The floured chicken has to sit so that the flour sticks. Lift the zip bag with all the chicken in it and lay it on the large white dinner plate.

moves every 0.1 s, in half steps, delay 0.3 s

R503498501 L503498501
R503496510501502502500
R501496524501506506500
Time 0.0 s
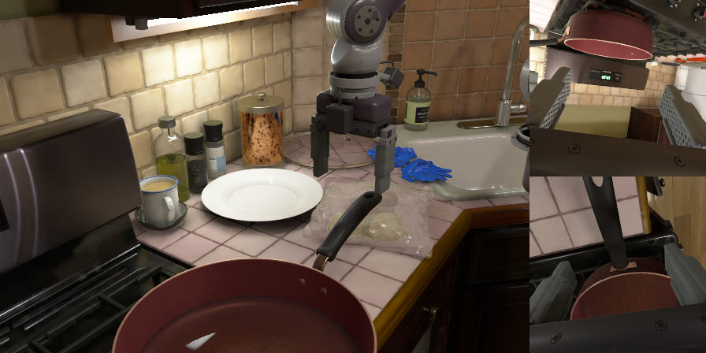C524 R529576418499600500579500438094e582476432 L593578349412544515483499402094e658486352

R497494548501514511500
R493490572501520515500
R495490589502526517500
R502492599504528518500
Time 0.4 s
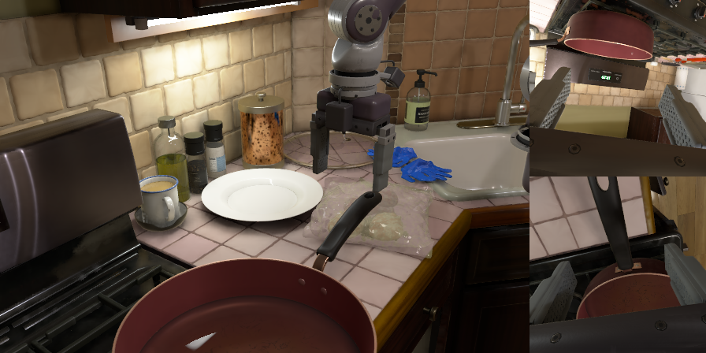C524 R528575423496600500575504434094e584475435 L593578349412544515482499402094e658486352

R508492603505530520500
R515494604505530520500
R526498603507530519500
R533500604507532519500
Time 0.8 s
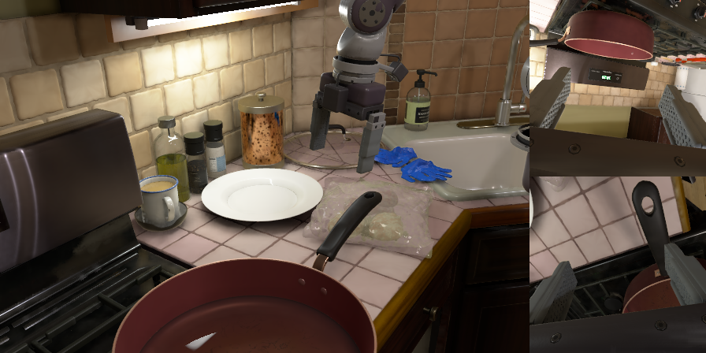C524 R527574443483598504560513421094e590473441 L593578349412544515482499402094e658486352

R543504601506532517500
R551510595507532514500e524490517 Le501500502
R559516589506532513500
R567520583503534512500
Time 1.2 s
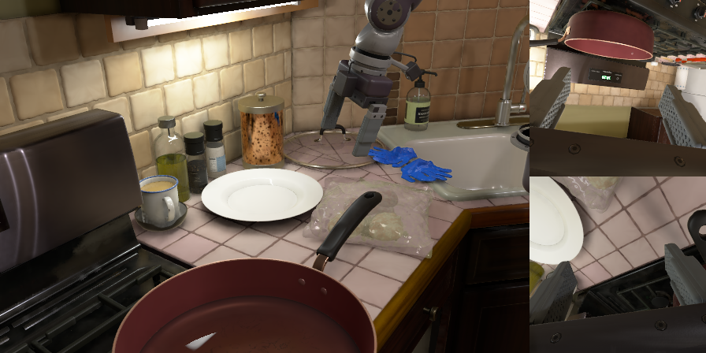C524 R533574464472595512539522410094e598471446 L593578349412544515482499402094e658486352

R575526575501534511500
R580530568500534509500
R585538556496534506500
R587544546495536507500
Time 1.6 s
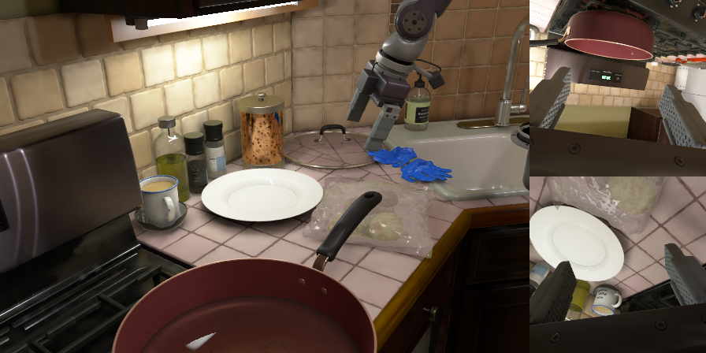C524 R546579481467592520514526405094e601470449 L593578349412544515482499402094e658486352

R584546535491534509500
R580550523488534508500e506526548
R574554510486532507500e511536546 Le498500496
R567556501484532508500
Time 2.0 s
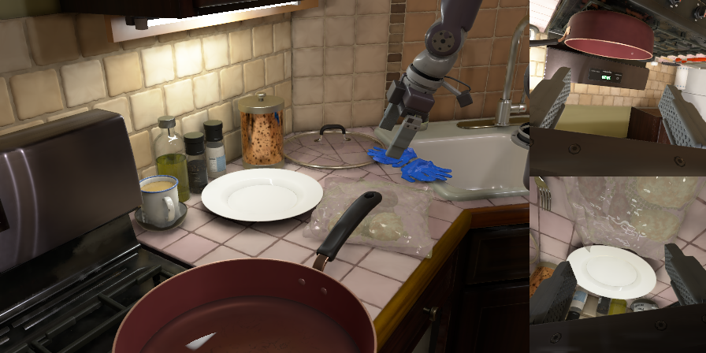C524 R563589491467591525489522403094e599471459 L593578349412544515482499402094e658486352

R555552493483530506500
R544550490482526504500
R531542491483520502500
R523528493487514502500
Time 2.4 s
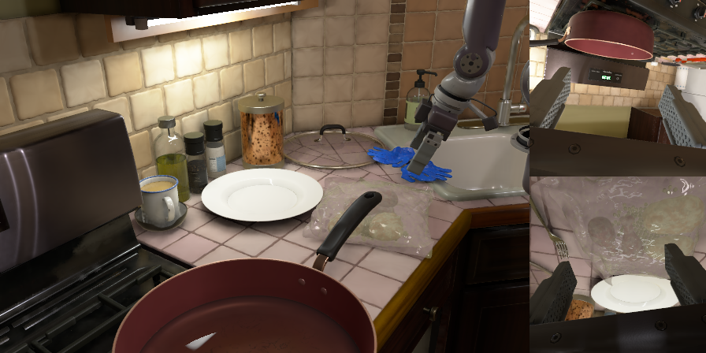C524 R576600492467592521467510406094e600479471 L594578349412544515482499402094e658486352

R513514496492508502500
R507504496
hold
Re507500468
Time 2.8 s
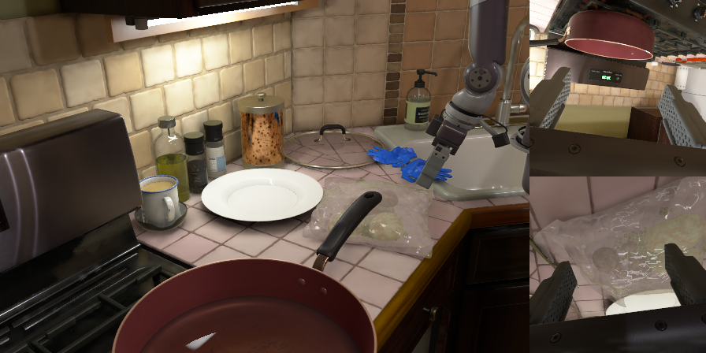C524 R581607491467593515456500410094e601484480 L593578350412544515482498402094e658486352

hold
Re505500473
hold
hold
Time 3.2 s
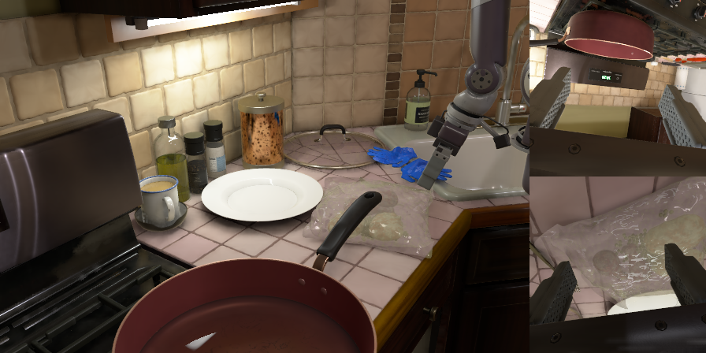C524 R581607491467593515456500410094e601484480 L593578349412544515483499402094e658486352

hold
hold
R504498498
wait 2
R500502500
R496514502502502504500
R493528504504502509500
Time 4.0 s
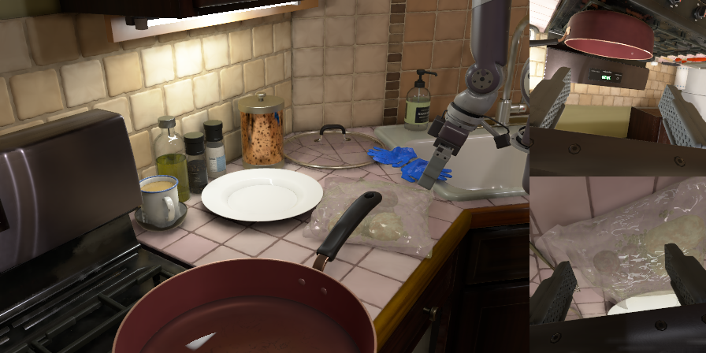C524 R582607491467593515456500410094e602484480 L593578349412544515483499402094e658486352

R488544508508500512500e496560538 Le499500498
R485558510510500515500
R482564509509500518500
R484560508509500518500
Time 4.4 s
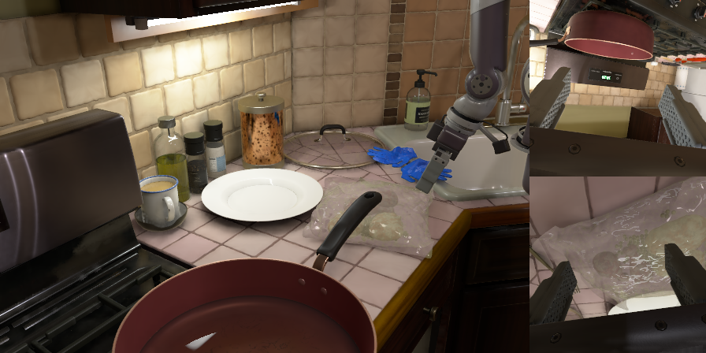C524 R580612491464592517456499410094e601492485 L593578349412544515483499402094e657486352

R487552509508500516500
R491540504506500513500
R496528502
R499522498
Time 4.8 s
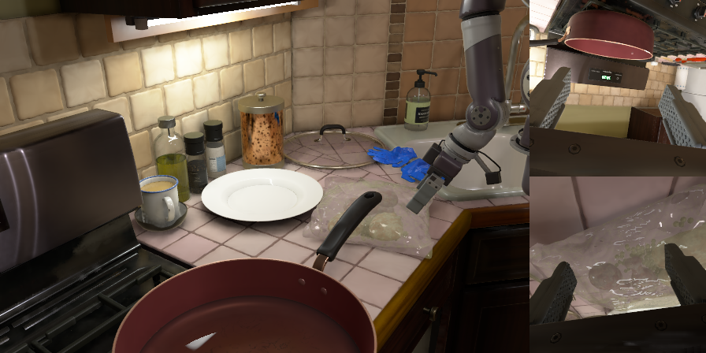C524 R576625493453586522456500410094e600510495 L593578349412544515482498402094e657486352

R499520498
R500520500
hold
hold
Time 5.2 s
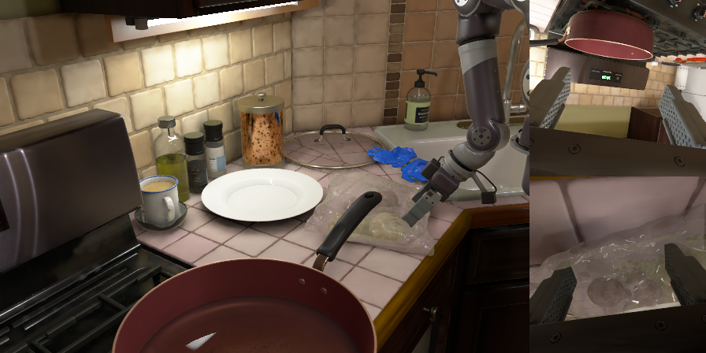C524 R575631494450583524456499410094e600517498 L594578349412544515483499402094e657486352

hold
hold
hold
hold
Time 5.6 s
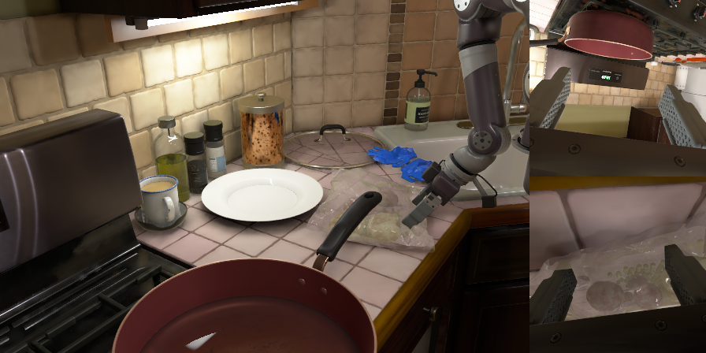C524 R576632494449582525456500410094e601518498 L594578349412544515483499402094e657486352

hold
hold
hold
R498512501
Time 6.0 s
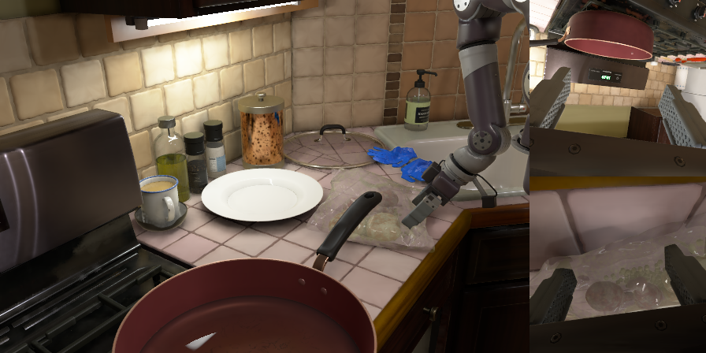C524 R576632494449583525456500410094e601518498 L594578349412544515483499402094e657486352

hold
hold
hold
R498512501497500499490
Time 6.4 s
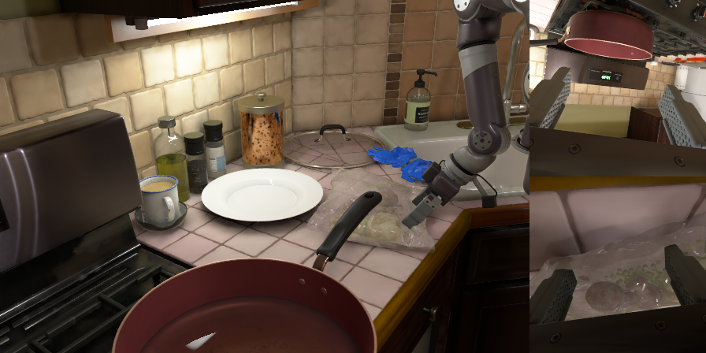C524 R576632494449583525456500410094e601518498 L594578349412544515483499402094e657486352

R498512501497500499490
R498512501497500499490
R498512501499502498490
R498512501499502498490
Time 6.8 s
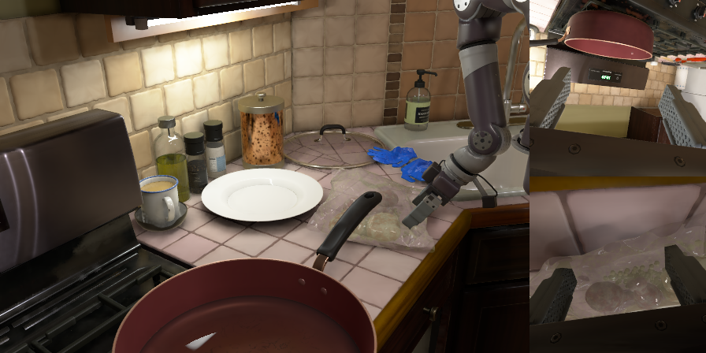C524 R576632494449583525456500410084e601518498 L594578349412544515483499402094e657486352

R498512501497500499490
R498512501497500499490
R498512501499500498490
R498512501499500498490
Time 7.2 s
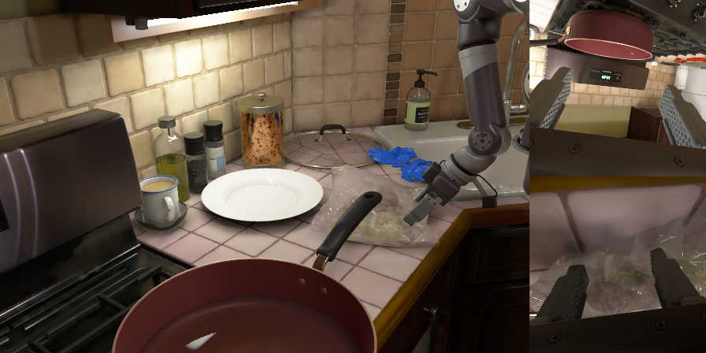C524 R576632494449582525456500410065e601518498 L594578349412544515483499402094e657486352

R498512501497500499490
R498512501497500499490
R500514500499500498490
R498512501499500498490
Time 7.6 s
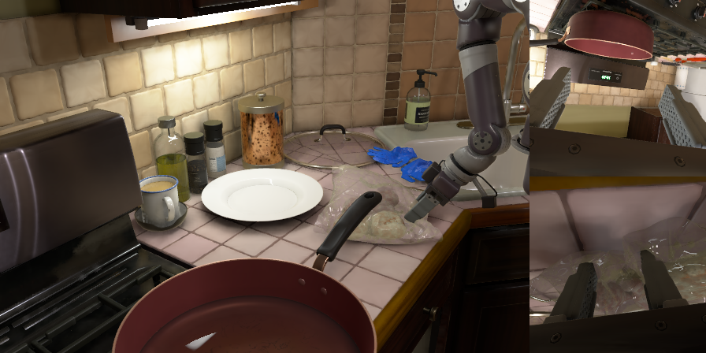C524 R576632494449582525456500410046e601518498 L594578349412544515483499402094e657486352

R498512501497500499490
R498512501499500498490
R498512501499502498490
R498512501498500496490
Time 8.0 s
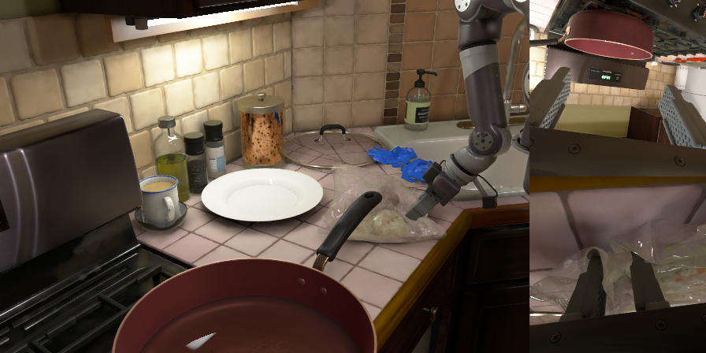C524 R576632494449582525456500410027e601518498 L594578349412544515483499402094e657486352

R498512501498500496491
R498512501499500498495
R498512501497500499495
hold
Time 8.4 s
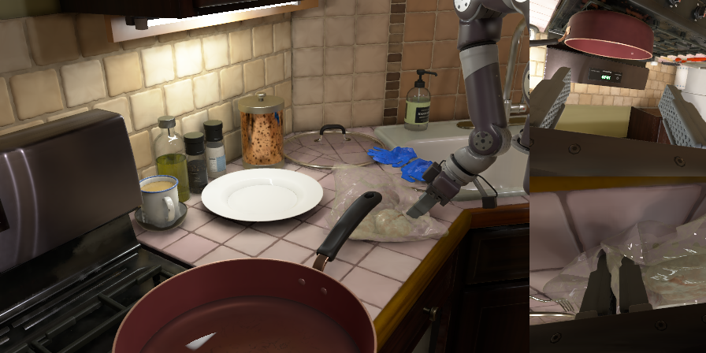C524 R576632494449582525456500410010e601518498 L594578349412544515483499402094e657486352

hold
hold
R498512501499502498490
hold
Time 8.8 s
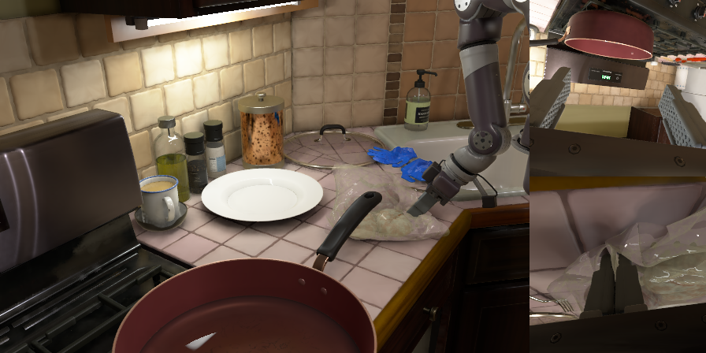C524 R576632494449582524456500410005e601518498 L594578349412544515483499402094e657486352

R497512499499500498500
hold
hold
hold
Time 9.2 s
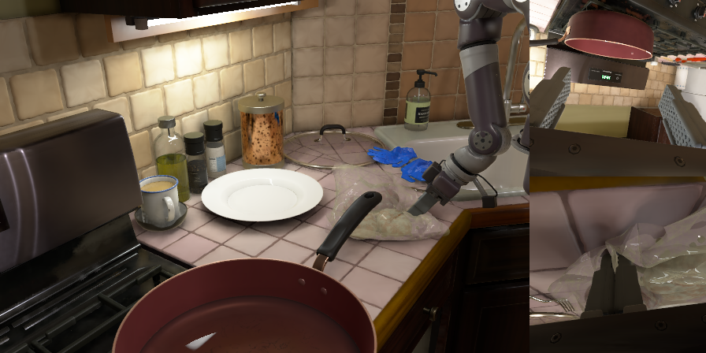C524 R576632494449582525456500410004e601518498 L594578349412544515483499402094e657486352

hold
hold
hold
hold
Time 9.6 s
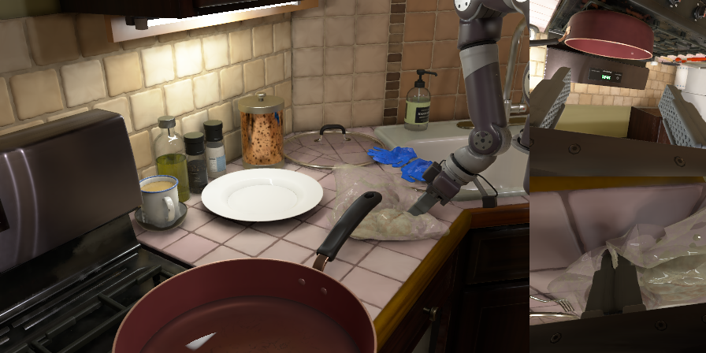C524 R576632494449582525456500410004e601518498 L594578349412544515483499402094e657486352

hold
hold
hold
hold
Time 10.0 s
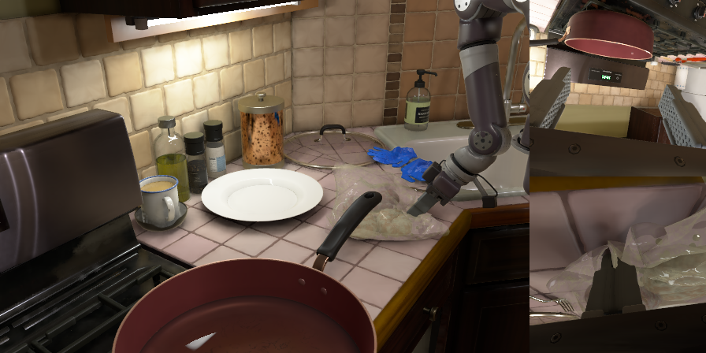C524 R576632494449582525456500410003e601518498 L594578349412544515483499402094e657486352

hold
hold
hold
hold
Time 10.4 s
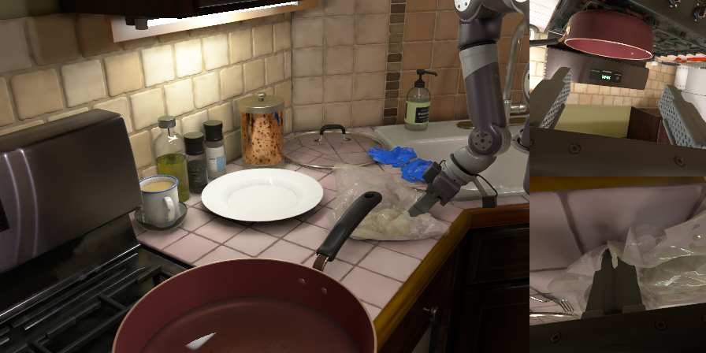C524 R576632494449582525456500410003e601518498 L594578349412544515483499402094e657486352

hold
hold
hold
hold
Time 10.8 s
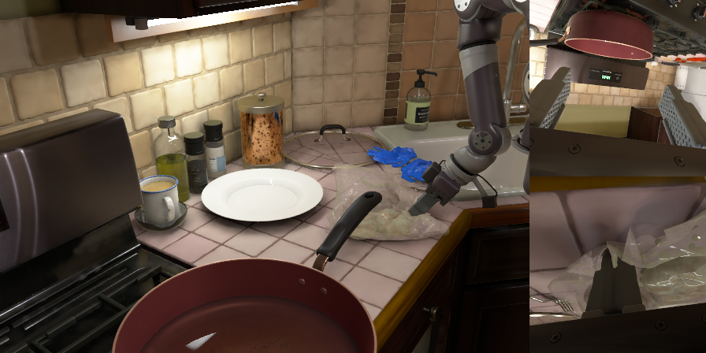C524 R576632494449582525456500410003e601518498 L594578349412544515483499402094e657486352

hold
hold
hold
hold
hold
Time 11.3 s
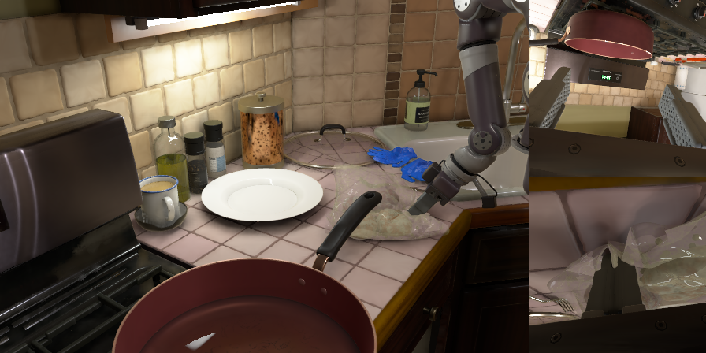C524 R576632494449582525456500410003e601518498 L594578349412544515483499402094e657486352

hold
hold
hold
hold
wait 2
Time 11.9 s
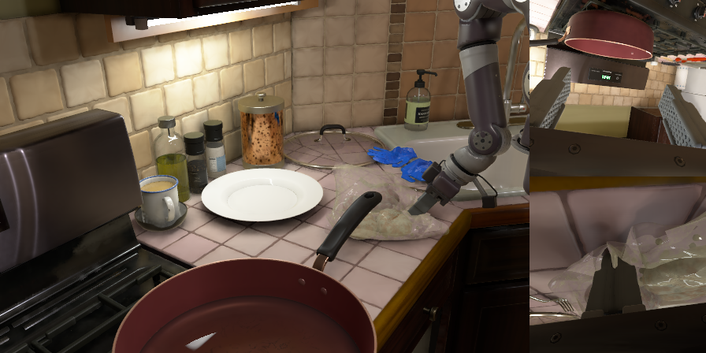C524 R576632494449582525456500410003e601518498 L594578349412544515483499402094e657486352

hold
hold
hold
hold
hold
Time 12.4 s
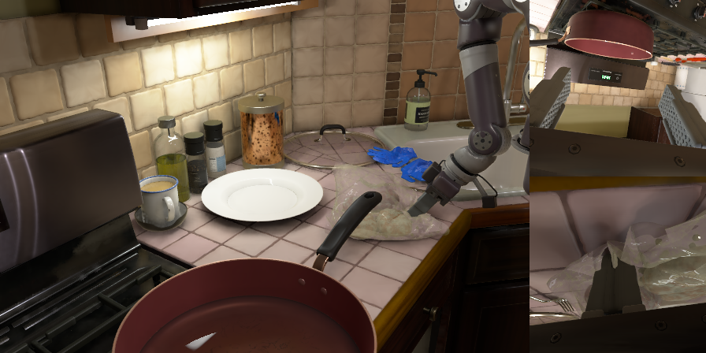C524 R576632494449582525456500410003e601518498 L594578349412544515483499402094e657486352

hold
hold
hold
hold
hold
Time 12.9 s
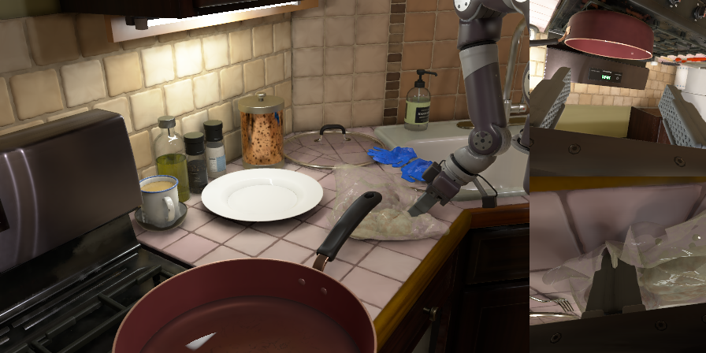C524 R576632494449582525456500410003e601518498 L594578349412544515483499402094e657486352

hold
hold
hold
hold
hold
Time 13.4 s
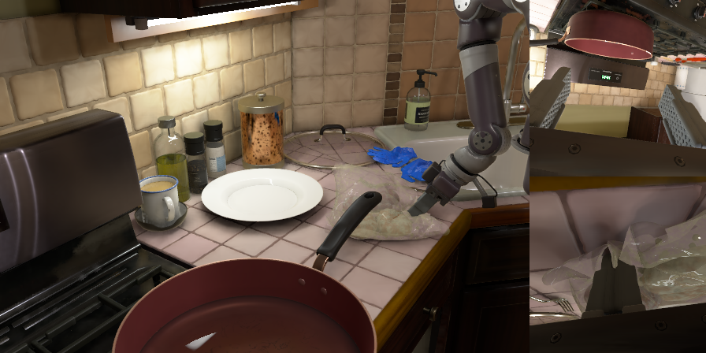C524 R576632494449582525456500410003e601518498 L594578349412544515483499402094e657486352

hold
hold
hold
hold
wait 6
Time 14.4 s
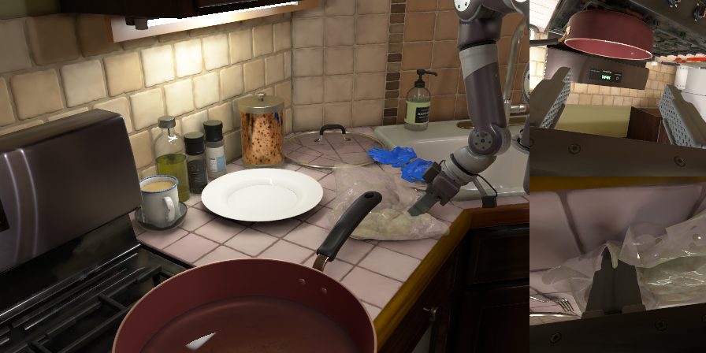C524 R576632494449582525456500410003e601518498 L594578349412544515483499402094e657486352

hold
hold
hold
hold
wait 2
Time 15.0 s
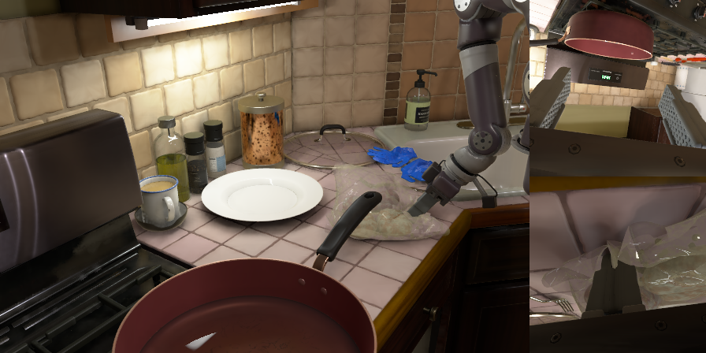C524 R576632494449582525456500410003e601518498 L594578349412544515483499402094e657486352

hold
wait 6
R497498504
R496480502
R494452501
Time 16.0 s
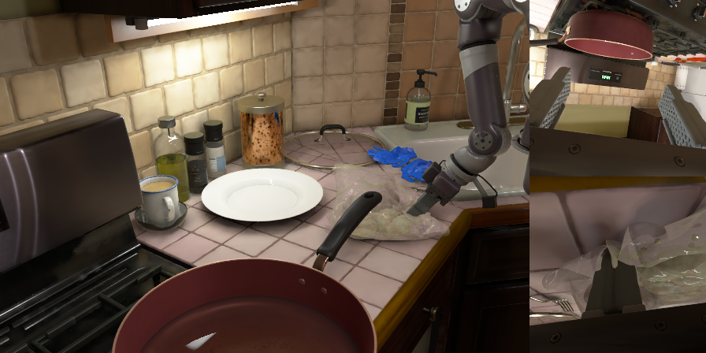C524 R576632494449582525456500410003e601518498 L594578349412544515483499402094e657486352

R494428501
R491416500
R486412503
R479408503502500504500
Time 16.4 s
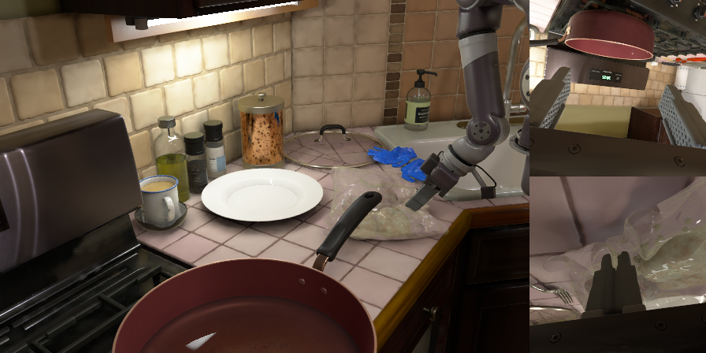C524 R575623494450583524456500410003e600508494 L593578350412544515483498402094e657486352

R473408504503500505500
R466408503504500507500e511422417
R462410505e515430408
R464410504501500506500e523440411 Le503502501
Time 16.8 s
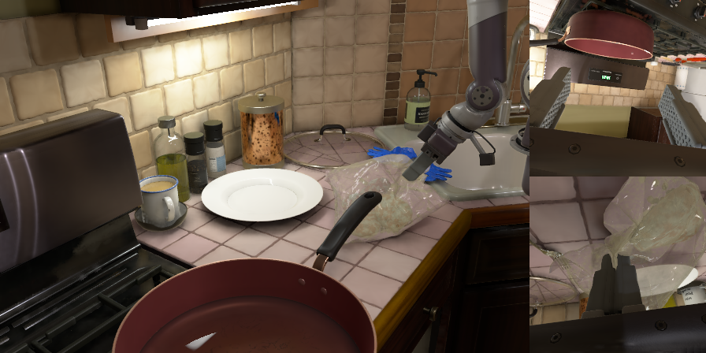C524 R570604495449582526456500410003e601488480 L593578349412544515483498402094e657486352

R464410504501500506500e529450414
R463408507504500507500
R463406507504500507500
R465410506502500508500e533472439
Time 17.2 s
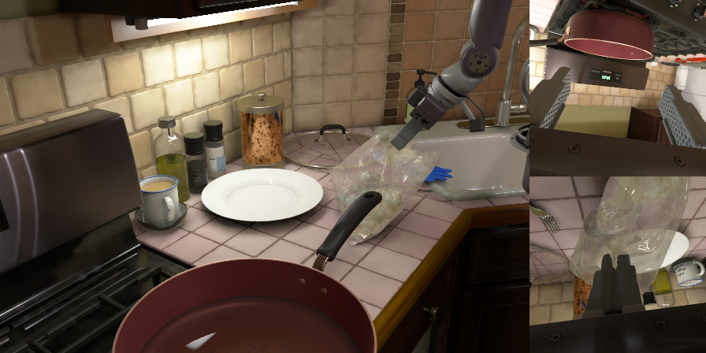C524 R562586496447580527455500411003e605474460 L593578349412544515483499402094e657486352

R467418505e533480444
R475434503503500505500
R484454503
R492476502
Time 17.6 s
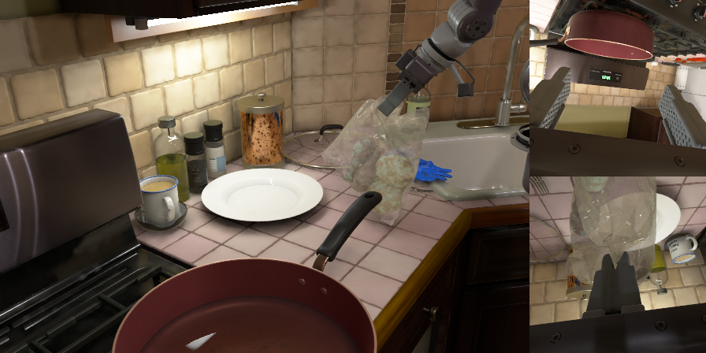C524 R555568497444578528455500411002e612468447 L593578349412544515483499402094e657486352

R498490501
hold
hold
hold
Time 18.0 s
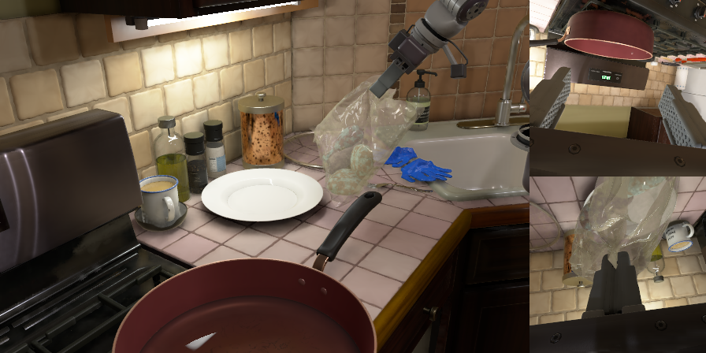C524 R552562497443577529455500411003e613466444 L593578349412544515483499402094e657486352

hold
hold
hold
hold
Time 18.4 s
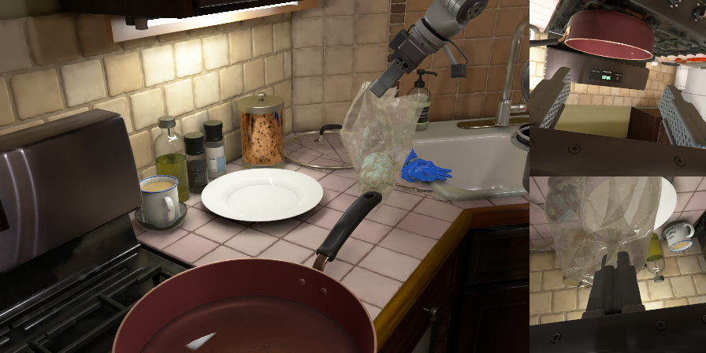C524 R552562497443577529455500411003e613466444 L593578349412544515483499402094e657486352

R504494498
hold
hold
hold
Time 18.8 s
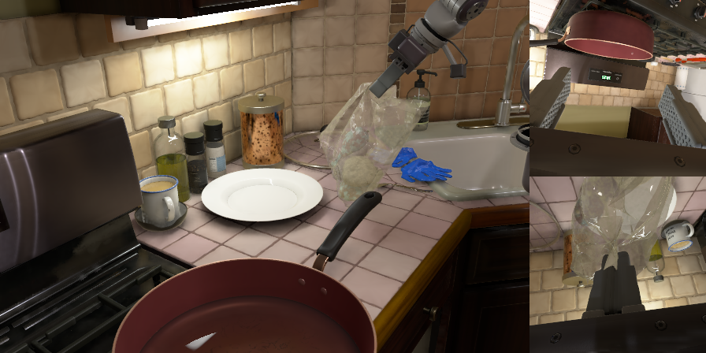C524 R552562497443577529455500411002e613466444 L593578349412544515483499402094e657486352

hold
hold
hold
hold
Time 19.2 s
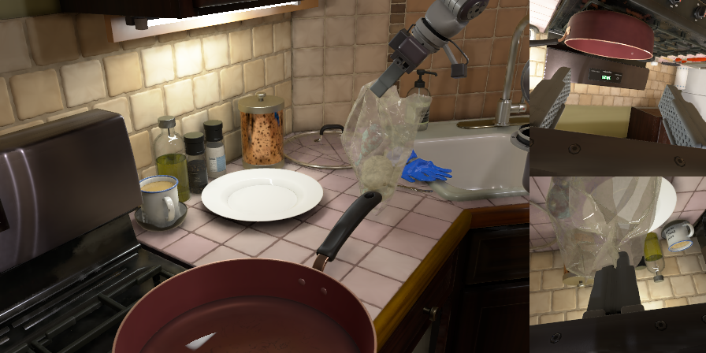C524 R552562497443577529455500411002e613466444 L593578349412544515483499402094e657486352

R490496503502500504500
R476496510503500505500
R455496518504500507500
R439494525505500511500
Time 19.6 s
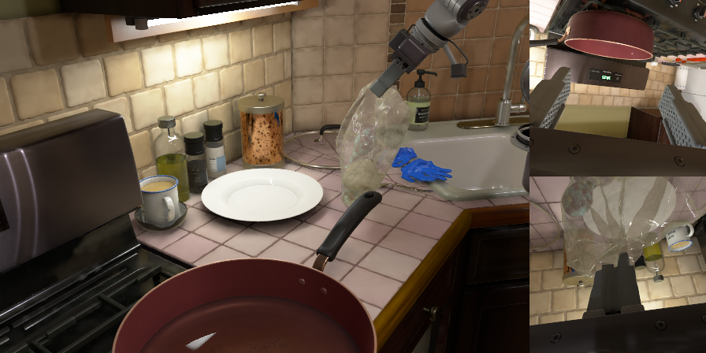C524 R551562498442576529455500411002e613466445 L593578349412544515483499402094e657486352

R418492533506500513500
R405492538508500516500
R397492539508500516500
R397490539509500518500
